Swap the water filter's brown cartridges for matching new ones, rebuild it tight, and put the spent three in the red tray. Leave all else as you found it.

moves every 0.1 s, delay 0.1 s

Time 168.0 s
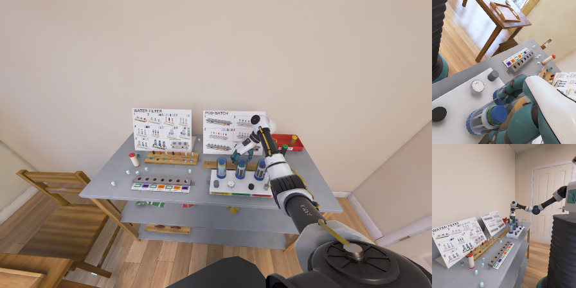C540 R537643384501600501401501489063t515507625i524585626m506586626r490541558l478541552e564608312 E478540

R500499497500557501500t500501500l501498504
R499498498500557501500t500502500r500500502l500499504
R498499498500556500500r500500502l501499504
R498499499501556500500r500500502
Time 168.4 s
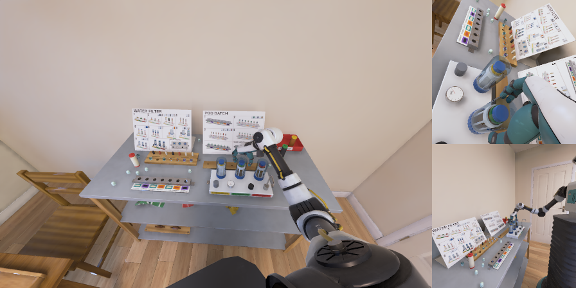C540 R536642384501600500422501562061t515508625i524584626m506585626r490540563l478539558e574617297 E478540

R498499499501556500500t500501500r500500502
R499499499500557500500r500500502l500500501
R499499499500557499500r500500502
R499499500500557499500
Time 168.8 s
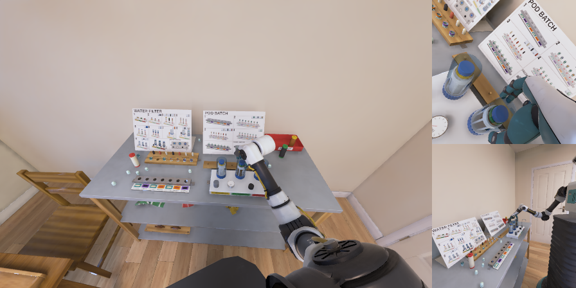C540 R537642384500600500487500599061t515509625i524584626m506585626r490541565l478539559e560627290 E478540

R499499499499557499500
R499500499499557499500
R499499499499556499500
R499499499499557499500
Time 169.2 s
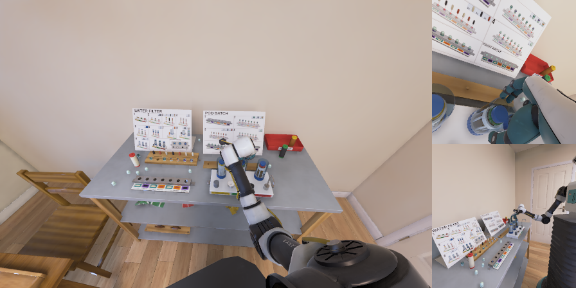C540 R537643384499600500559500580061t515509625i524584626m506585626r490541566l478539560e538628293 E478540

R499499499499557499500
R499499498499557499500
R499498498499554499500
R499497498499536499500
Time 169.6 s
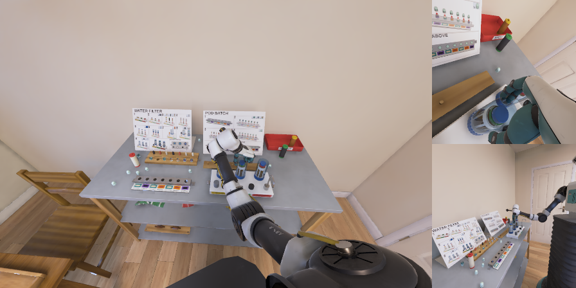C540 R537643384500600500598500517061t515509625i524584626m506585626r490541566l478539560e526618304 E478540

hold
R499498497500503500500
R500498498
R499498499500500500500
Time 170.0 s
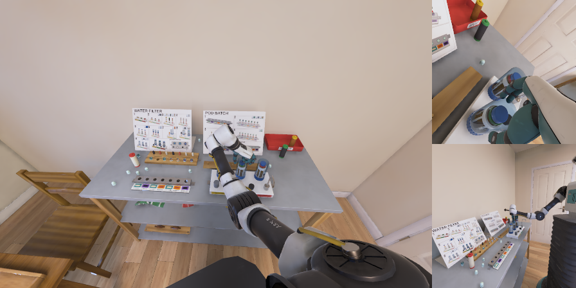C540 R537642384500600500600500503061t515509625i524584626m506585626r490541566l478539560e525615306 E478540

hold
R499498499
Rt500504500i500495500m500494500
hold
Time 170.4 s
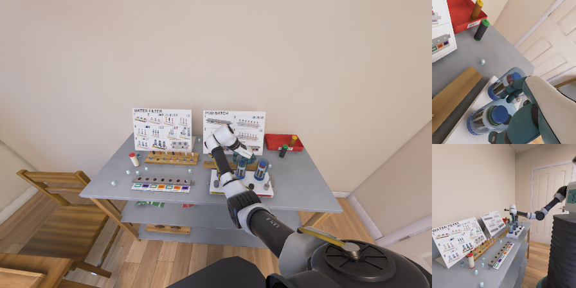C540 R537643384500600499600500503059t515510625i524583626m506583626r490541566l478539560e525615306 E478540

R500498499500499500500t500504500i500495500m500494500
Rt500499500i500495500m500499499
R499498499500487500500t500507500i499497500m500496499
R499498499500467500500t501521497i499491499m500490497r500500498l501501498
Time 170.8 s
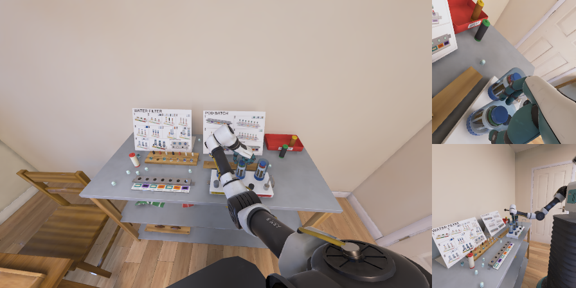C540 R537642384500600499600500509053t515511625i524579626m506580625r490541566l478539560e525616306 E478540

R499498498500450500500t502534492i499485497m500484495r500500497
R499498498501444500500t503536491i499483497m500482495l501500497
R500497499501444500500t502536490i498480496m500480495r500500497l501500497
R500497499500444500500r500500497
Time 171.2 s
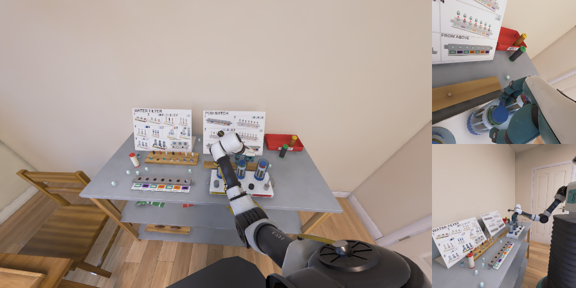C540 R537642384500600499570500572049t516515625i524578626m506579625r490540562l479539556e534626294 E478540

R500497499500443500500t502536490l500500498
R499497499500442500500i498481496r500501497l500500498
R499497499500443501500
R500497499500444501500r500501497l500501498
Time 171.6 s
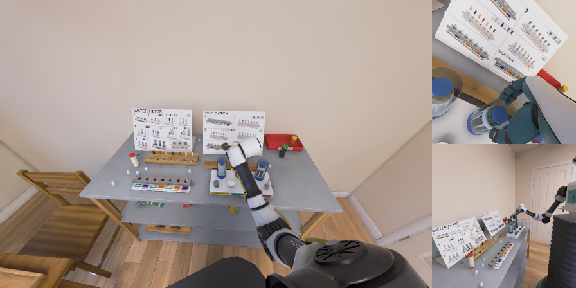C540 R537642384501600500500500600049t515514625i524578625m507578625r490541559l479539554e554628290 E478540

R500497498500444501500
R499497498500444501500
R500497499499443501500r500501498l500501499
R500496499499444501500
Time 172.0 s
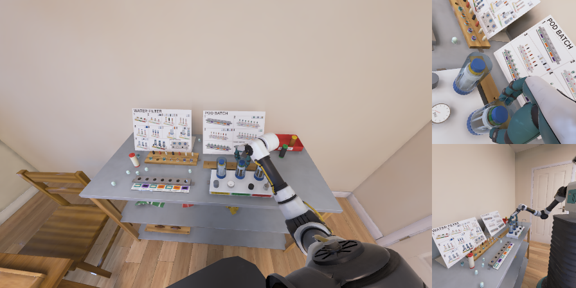C540 R536642384501600500430501571049t515514625i524578625m507578626r490542557l478541552e573619295 E478540

R500496499500444500500
R500496499500443500500
R500496499500442501500
R500496499499443501500
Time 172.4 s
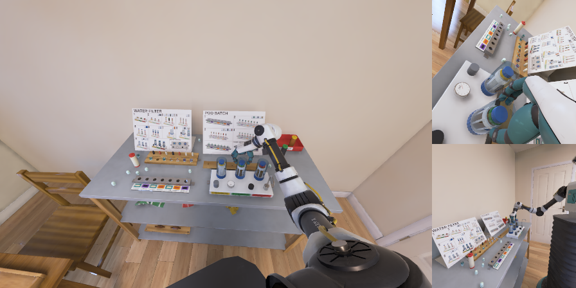C540 R536642384501600501400500503049t516514625i524578625m507578626r490542556l478541552e567610309 E478540

R500495499500454500500
R499495498500475500500
hold
hold
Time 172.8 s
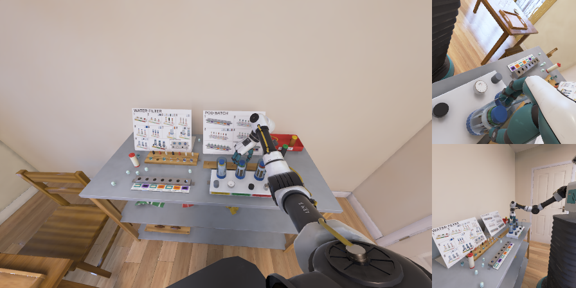C540 R537642384499600501407500462049t516514625i524578625m507578626r490542556l478541552e558603317 E478540

hold
R500496498t500519497i499490499m499490498
R499497498t501500500i500499500m500499500
R499498498t500498500i500502500m500502500
R500499499500505499500t500496500i500504500m500504500
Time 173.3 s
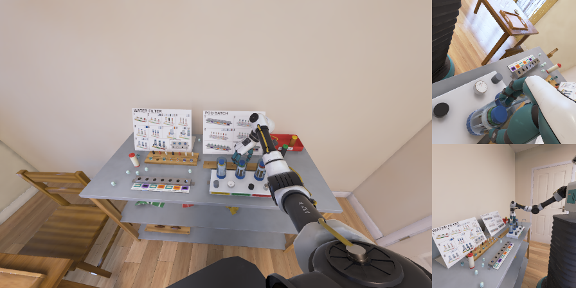C540 R536642384500600501407500462053t516512625i524579626m507580626r490542556l478541552e557603317 E478540

R500499499500523499500t500493499i500508499m500507499r500499502l500500502
R500499498500542500500t499495499r500497503l500499504
R501499497500554500500t499499500i499501500m500502500r500499506l500499503
R500499497500557501500t499502500m500499500r500499504l501498503
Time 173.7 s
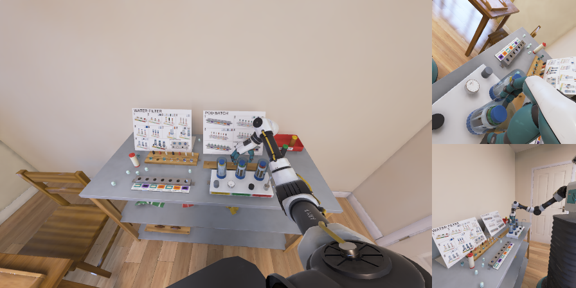C540 R537642384501600501400501508065t516506624i524586625m507586625r490540560l478540555e568610308 E478540

R499499498500557501500r500500503l501499503
R498499499500556500500t500502500r500500502l501499504
R497498499500557500500r500500502l500500502
R498499499501557500500r500500502l500500502
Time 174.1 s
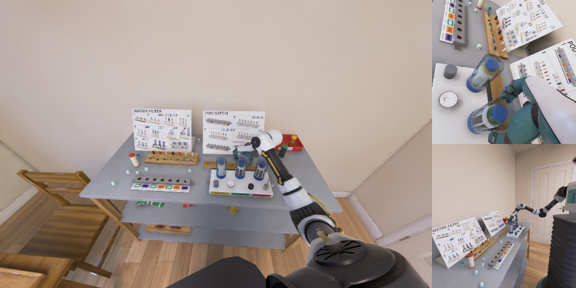C540 R536642384501600500434501575061t515509624i523584626m506585625r490540563l479539558e572619295 E478540

R499499499501557500500r500500502
R499500499500557499500r500500502
R499499499499557499500
R499499499499558499500
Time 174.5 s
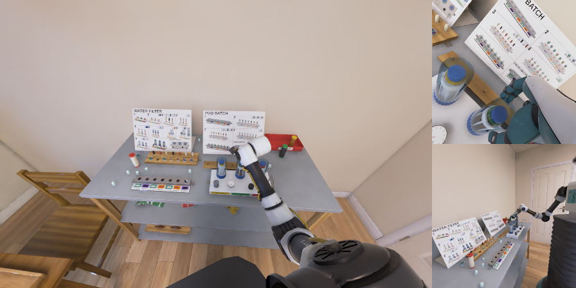C540 R537642384500600500505500600060t515509624i523584626m506585625r490540566l478539560e553628290 E478540

R499499499499558499500
R499499499499557499500
R499499499499557499500
R499499499499557499500
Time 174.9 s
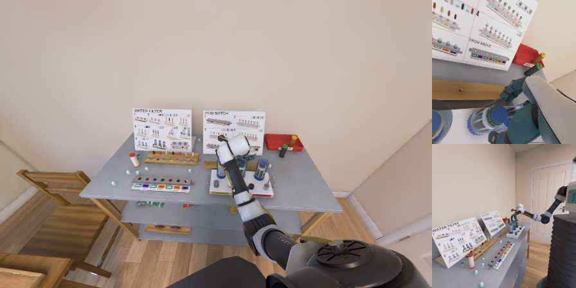C540 R537642384499600500574501567060t515509624i523584626m506585625r490540566l478539560e534626295 E478540

R498499498499557499500
R498498498499553499500
R499497498499535499500
R500497498500515499500
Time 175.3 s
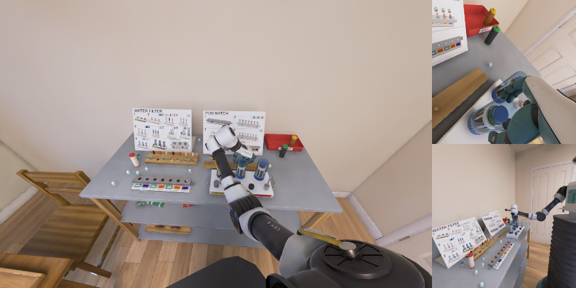C540 R537642384500600500600500507060t515509624i523584626m506585625r490540566l478539560e525615306 E478540

hold
R500498498500500500500
hold
hold
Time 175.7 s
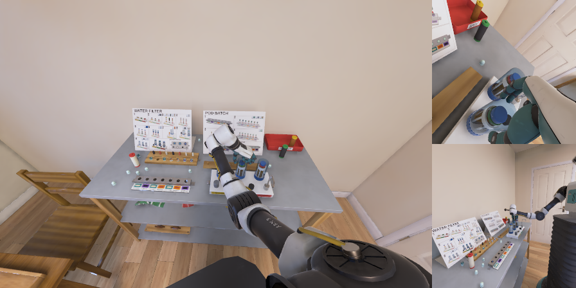C540 R537642384500600499600500504060t515509624i523584626m506585625r490540566l478539560e525615307 E478540

Rt500505500i500495500m500495500
hold
R499498499500499500500t500505500i500495500m500495500
R499498499500495500500t500499500i500499500m500495500
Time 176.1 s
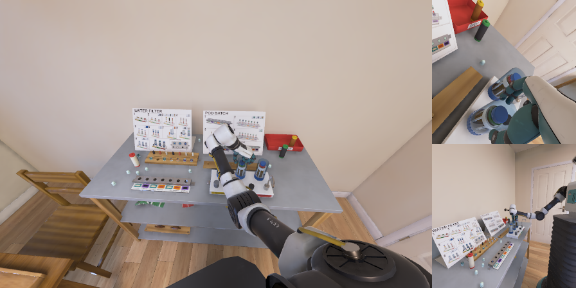C540 R537642384500600499600500504053t515512624i523580626m506580625r490540566l478539560e525615307 E478540

R499498499500478500500t500506500i500497500m500497500
R499498499500458500500t501521497i500490499m500491498r500501498l501500498
R499498498501446500500t502534492i499484497m500485495r500500497
R500498498501444500500t503536491i499482497m499483495l501500497
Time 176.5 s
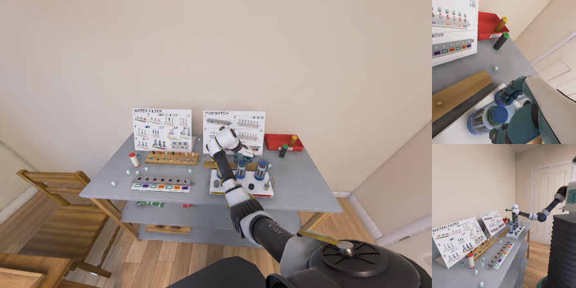C540 R537642384500600499587500549050t515514624i524579625m506579625r490541564l479539558e529623298 E478540

R500497499500444500500t503537490i498480496m499481494r500500497
R500497499500444500500r500500497l501500497
R500497499500443500500m500482495r500500497
R499497499500443500500r500500497l500500498
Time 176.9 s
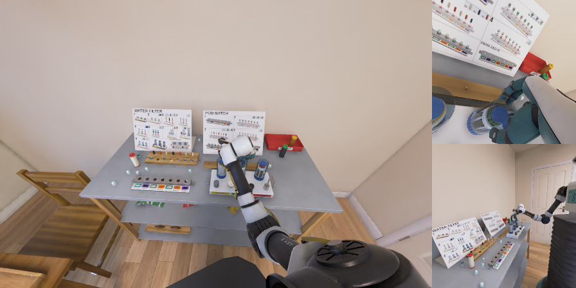C540 R537642384501600499528501596049t516514625i523579625m505578625r491540561l480539555e546629291 E478540

R499497499500444501500r500500497l500500498
R499497499500444501500
R499496499500443501500t501537489r499501498l500501498
R499496499500444501500
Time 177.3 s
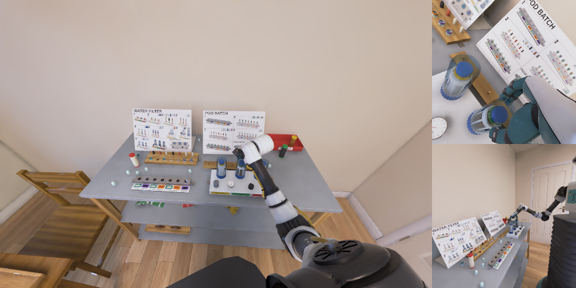C540 R536642384501600500453501588049t516514624i523579625m505578625r491540558l479539553e568623292 E478540

R500496499500444501500
R500496499500443501500
R500496499500443501500t502536490r500502499l500501499
R499496500500443501500
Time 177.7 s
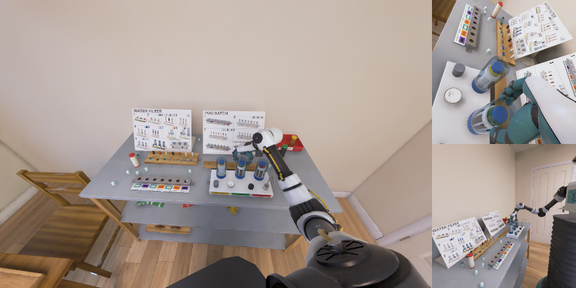C540 R536642384501600500405501530049t515515624i524579625m506579625r490541557l479540552e572613303 E478540

R499496500500444500500
R499495499500446500500
R499495499500464500500
hold
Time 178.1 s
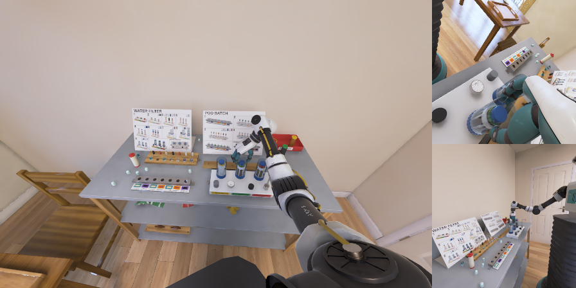C540 R537642384500600501407500465049t516515624i524579625m506578625r490542556l478541551e558603317 E478540

hold
hold
R499496498t500519497i499490499m500491498
R499497498t501500500i501500500m500499500
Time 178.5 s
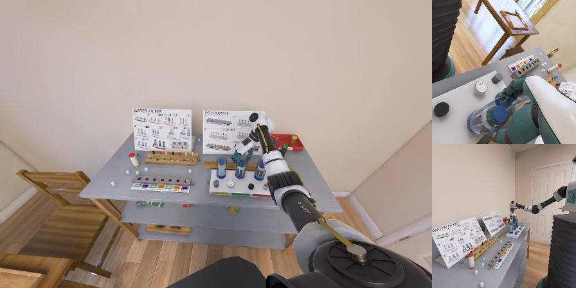C540 R536642384500600501407500462051t517513625i524579626m506579626r490542556l478541551e557603318 E478540

R499498498500501500500t500498500i500502500m500502500
R499499498500505500500t500496500i500504500m500504500
R500499498500523500500t499493500i499507500m500507500r500499502l500499501
R500499498499542500500t499495500i500505500m500505500r500497503l501497503
R501499498499554500500t499499500i500501500m500501500r500498506l500499505
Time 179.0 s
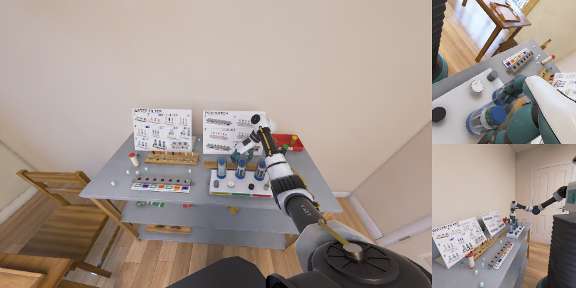C540 R537642384501600501401501489064t516507625i524586626m506585626r490541558l478540552e564607312 E478540

R500499498500557500500t499502500r500499504l500499504
R499499498501556500500r500500503
R498499498501557500500i500499500r500500502l501500502
R498498499500557500500t500501500r500500502
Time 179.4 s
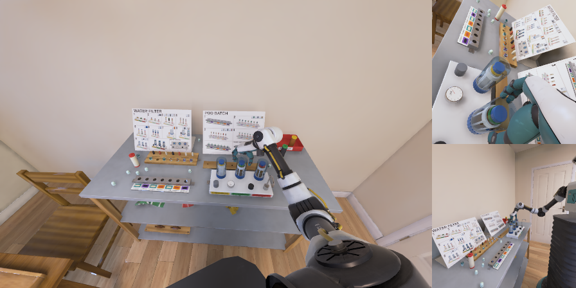C540 R536642384501600500421501561061t515508625i524585626m506584626r490540563l478539557e574617297 E478540

R498499499500557500500r500500502l501500502
R499499499500556500500r500500502l500500502
R499500499500557500500r500500502
R500499499500557499500l500500501
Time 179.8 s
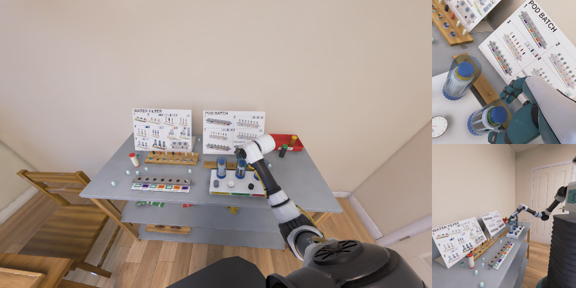C540 R536641384499600500486500599061t515509625i524584626m506584626r490540565l478539559e560627290 E478540

R499499499500557499500
R499499499499557498500
R499500499499557499500
R499499499499557499500
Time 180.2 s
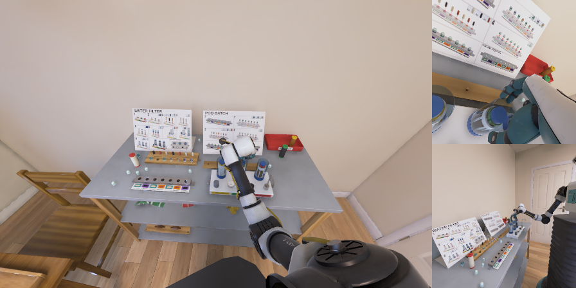C540 R537642384499600500560500580061t515509625i524584626m506584626r490540566l479539559e537627293 E478540

R499499499499556499500
R498498499498557499500
R498498498499554499500
R499497498500536499500
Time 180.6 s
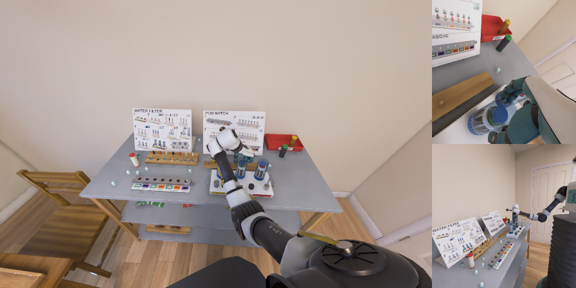C540 R537642384500600500599501517061t515509625i524584626m506584626r490540566l479539559e526617305 E478540

R500498498500515499500
hold
hold
R499498498
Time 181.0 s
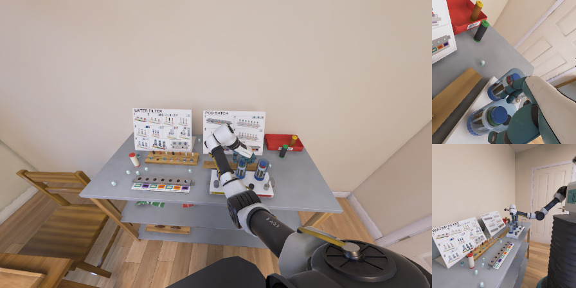C540 R537642384500600499600500504061t515509625i524584626m506584626r490540566l479539559e525615307 E478540

Rt500504500i500496500m501495500
hold
R499498499500499501500t500504500i500495500m500495500
Rt500504500i500495500m500499500
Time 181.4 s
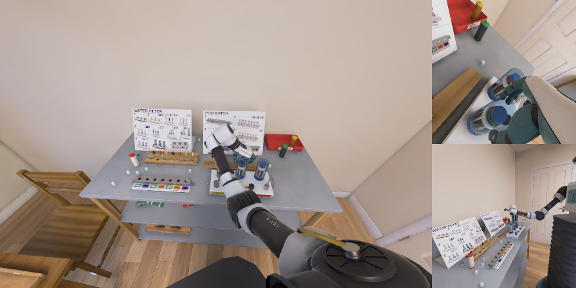C540 R537642384500600499600500504054t515512625i524581626m506580626r490540566l479539559e525615307 E478540

R499498499500487500500i500500499
R499498499500468500500t500511498i499495499m500493498r500500499l500500499
R499498498500452500500t501525495i499488498m500486496r500500497l501500498
R500498498501445500500t502535491i498481497m500481494l501501497
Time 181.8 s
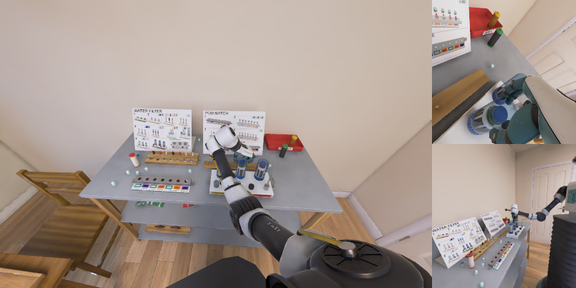C540 R537642384500600499592501540050t516515624i524580625m506580625r490540565l479539558e528621300 E478540

R500497498501444500500r500500497
R500497499500444500500t502535490i498480496m500480494r500500497l501500497
R500497499500443500500r500500497l500500498
R500497499500444500500i498481497r500500497l500500498
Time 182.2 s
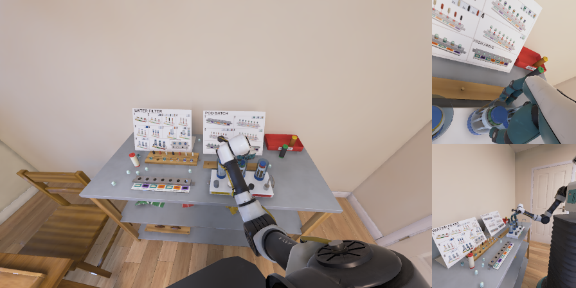C540 R537642384500600499539501592049t516515624i524579625m506578625r490540561l479539555e542628291 E478540

R499496499501443500500t502536490r500500497l500500498
R499496499500444500500
R499496499500444501500r500501498l500501498
R499496499500444501500
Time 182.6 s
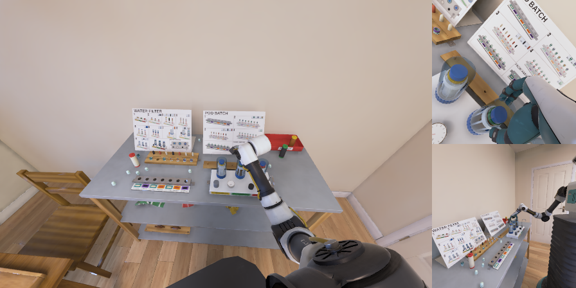C540 R536641384502600500463501593049t516515624i524578625m506578625r490540558l479540553e565624291 E478540

R500496499500444501500
R500496499500444501500r499501499l500501499
R500495499499444501500
R500495499499444501500
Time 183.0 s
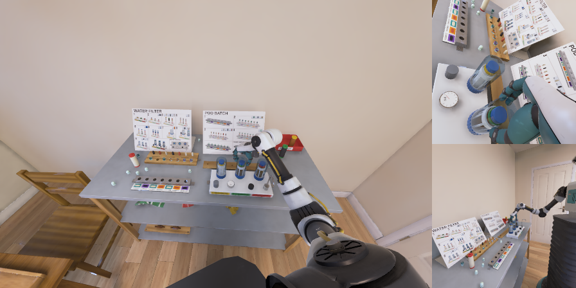C540 R536641384501600501409501542049t516515624i524579625m506578625r490541557l478541551e573614301 E478540

R499496499500455501500m499481495r500502499
R499497499500475501500
hold
R500498498500499500500
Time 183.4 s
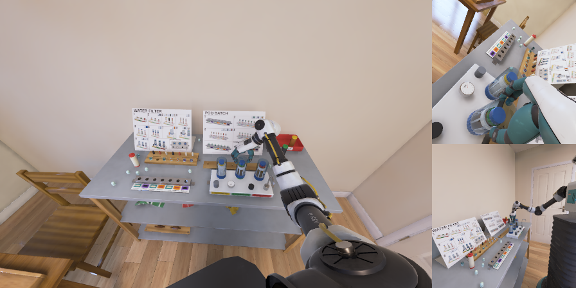C540 R536641384500600500400500503049t516515624i524578625m505578625r490543556l478541551e568609309 E478540

hold
hold
R499485499500508500500
R499471499500515500500
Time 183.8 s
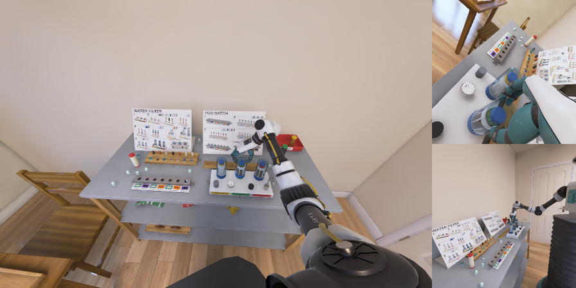C540 R536639384500600500400500505049t516515624i524578625m505578625r490543556l478541551e568609309 E478540

R500462498500518500500
R500462498500518500500
R500462498500519500500
R499461499500520500500
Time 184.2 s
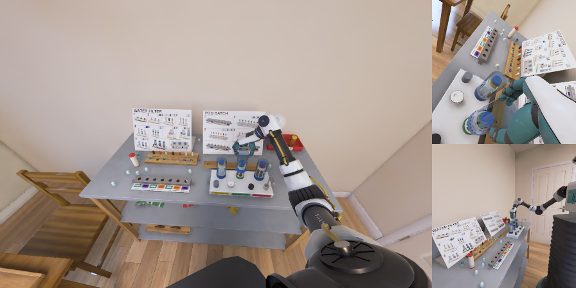C540 R536625384500600500405500530049t516515624i524578625m505578625r490543556l478541551e574607307 E478540

R499461499500521500500
R499461500500521500500t501536490
R503463502500520500500
R508468506500519500500
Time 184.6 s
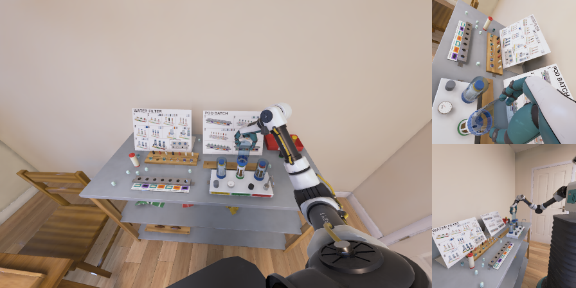C540 R537611384500600500417500556049t515515624i524578625m505578625r490543556l478541551e577604308 E478540

R518483514500516500500
R528498523500513500500
R536512530500510500500
R540518533500508500500
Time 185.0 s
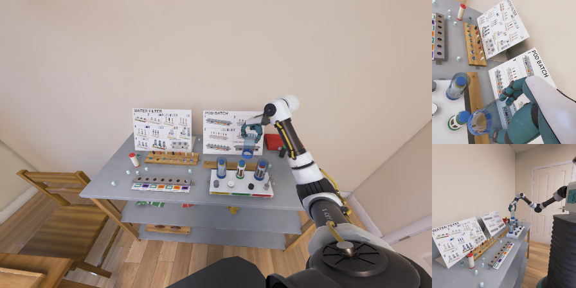C540 R547608393500600500429500571049t515515624i524578625m505578625r490543556l478541551e579601310 E478540

R542523533500507500500
R542523531500507499500
R543526524501507499500
R545529518501508499500
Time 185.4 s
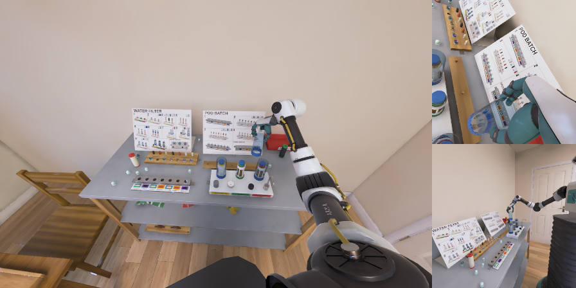C540 R563618405500600499437501577049t515515624i524578625m505578625r490543556l478541551e577597313 E478540

R546533508501510500500
R544535500501511500500
R541541494501510499500
R535542491500508499500
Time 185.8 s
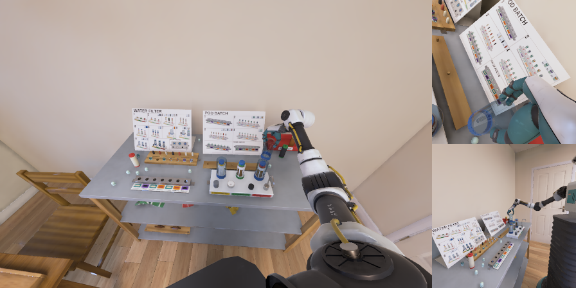C540 R581633408500600500448500585049t515515624i524578625m505578625r490543556l478541551e583597310 E478540

R522543492500506499500
R511538495
R502529497
R500519498
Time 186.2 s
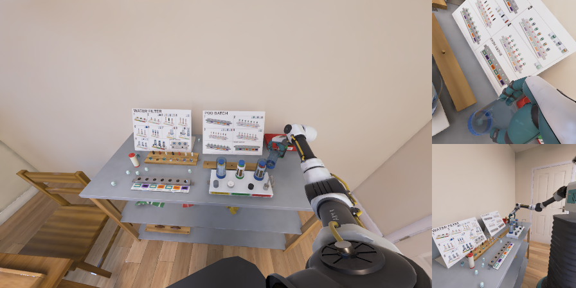C540 R588649406500600499452501588049t515515624i524578625m505578625r490543556l478541551e583600308 E478540

R498509498
hold
R499499498
hold
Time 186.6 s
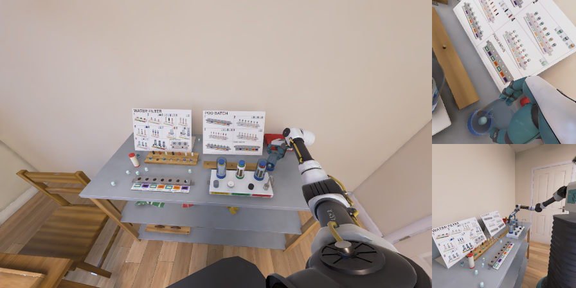C540 R588652406500600500452500588049t514515624i524578625m505578625r490543556l478541551e582600308 E478540

hold
Rt501519497i499490499m501490498
Rt501500500i500499500m500499500
R499498498500499500500t500498500i500502500m500502500
R499496498t500497500i500504500m499504500
R499482498500500500500t500492500i500509500m500509500r500499502l500499501
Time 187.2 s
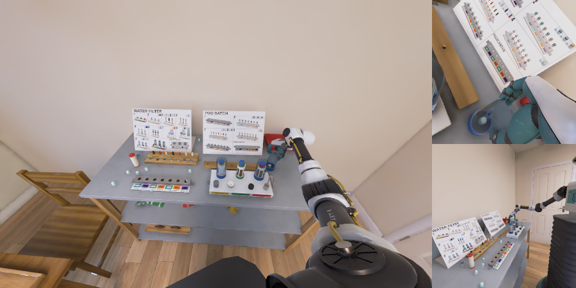C540 R588652406500600500452500587054t515512624i524580625m505580626r490543556l478541551e582600308 E478540

R498466498500501500500t500493500r500497503l501497503
R492453495t500497500i500502500m501503500r500498506l501498505
R481453491t500501500m501499500r500499504
R467464485t500502500l500500502
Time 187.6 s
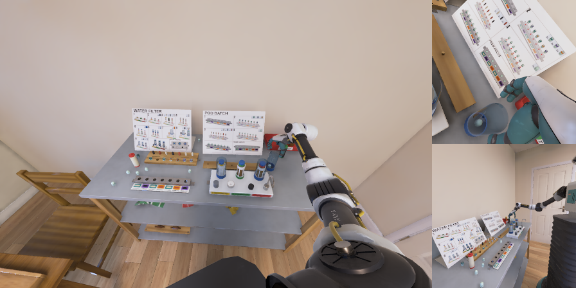C540 R586639405500600500452500588066t515506624i524587625m506587626r490540561l479539555e587598306 E478540

R455478480r500500502l500500502
R449491477t500501500
R447496477r500500502
R446499477r500500502l501500502
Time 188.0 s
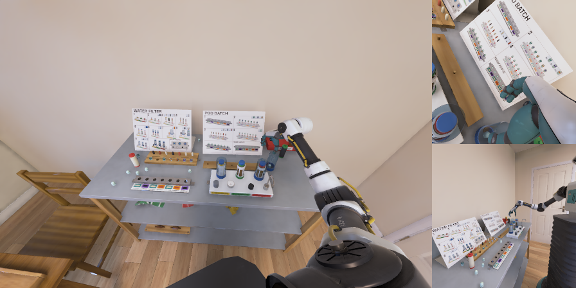C540 R569632398501600500452500588064t515507624i524586626m506586626r490540563l478539557e589604300 E478540

R446499477r500500502
R447499477r500500502
R448499478
R455501480
